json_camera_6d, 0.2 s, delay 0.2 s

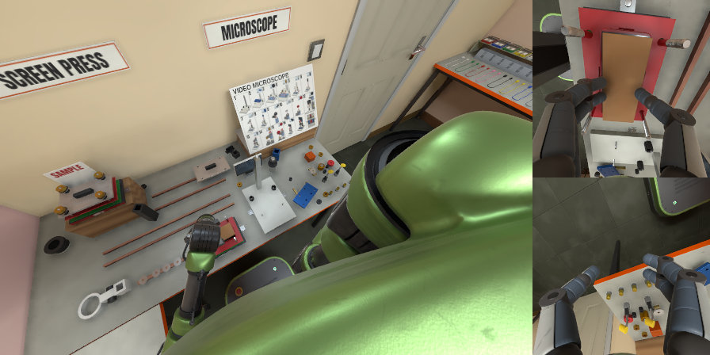R 419 106 748, 0 53 85, -98 16 -10, 60, tips 0 -39 145, 12 38 147, -12 38 147. L -204 236 723, 1 53 85, -48 -74 47, 39, tips 0 28 145, 12 -28 147, -12 -28 146. Base. Camera 819, 0 -52 -85
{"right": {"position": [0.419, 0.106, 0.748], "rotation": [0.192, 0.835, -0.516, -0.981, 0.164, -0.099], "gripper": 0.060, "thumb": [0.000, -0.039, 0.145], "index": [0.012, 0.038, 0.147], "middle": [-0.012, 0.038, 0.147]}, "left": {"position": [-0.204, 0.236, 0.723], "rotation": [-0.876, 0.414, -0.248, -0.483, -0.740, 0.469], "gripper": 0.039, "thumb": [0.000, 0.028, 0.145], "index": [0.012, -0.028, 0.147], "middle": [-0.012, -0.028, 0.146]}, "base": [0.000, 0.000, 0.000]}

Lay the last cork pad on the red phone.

{"right": {"position": [0.419, 0.106, 0.748], "rotation": [0.192, 0.835, -0.515, -0.981, 0.165, -0.098], "gripper": 0.061, "thumb": [0.000, -0.040, 0.145], "index": [0.012, 0.038, 0.147], "middle": [-0.012, 0.038, 0.147]}, "left": {"position": [-0.205, 0.241, 0.727], "rotation": [-0.876, 0.414, -0.248, -0.483, -0.740, 0.469], "gripper": 0.024, "thumb": [0.000, 0.019, 0.143], "index": [0.012, -0.021, 0.145], "middle": [-0.012, -0.021, 0.145]}, "base": [0.000, 0.000, 0.000]}
